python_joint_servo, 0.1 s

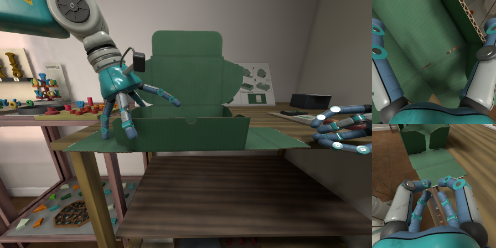R joints 19 92 -36 118 -15 31 -143, 409 -283 29, 37 86 -35, 59 -51 -63, 21, tips 0 -16 123, 19 0 123, 0 19 123, -17 0 124. L joints 85 55 -72 109 -82 65 -101, 451 99 38, 7 -39 -92, -99 -16 -1, 126, tips 0 91 111, 90 0 112, 0 -91 111, -91 0 111. Torso joints 386. Base. Head 0 17. Camera 170 0 122, 96 0 -30, 0 -100 0
right.servo_j([0.325, 1.609, -0.637, 2.055, -0.254, 0.545, -2.491])
right.gripper.move(0.021)
right.move_thumb(0.000, -0.016, 0.123)
right.move_index(0.019, 0.000, 0.123)
right.move_middle(0.000, 0.019, 0.123)
right.move_ring(-0.017, 0.000, 0.124)
left.servo_j([1.481, 0.964, -1.264, 1.903, -1.439, 1.134, -1.757])
left.gripper.move(0.126)
left.move_thumb(0.000, 0.091, 0.111)
left.move_index(0.090, 0.000, 0.112)
left.move_middle(0.000, -0.091, 0.111)
left.move_ring(-0.091, 0.000, 0.111)
torso.move(0.386)
base.move(0.000, 0.000, 0.000)
head.move(-0.001, 0.300)

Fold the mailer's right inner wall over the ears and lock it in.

right.servo_j([0.223, 1.609, -0.572, 2.065, -0.161, 0.518, -2.542])
right.gripper.move(0.012)
right.move_thumb(0.000, -0.013, 0.123)
right.move_index(0.013, 0.000, 0.123)
right.move_middle(0.000, 0.013, 0.123)
right.move_ring(-0.013, 0.000, 0.124)
left.servo_j([1.468, 0.968, -1.265, 1.908, -1.447, 1.116, -1.757])
left.move_middle(0.000, -0.090, 0.112)
left.move_ring(-0.090, 0.000, 0.112)
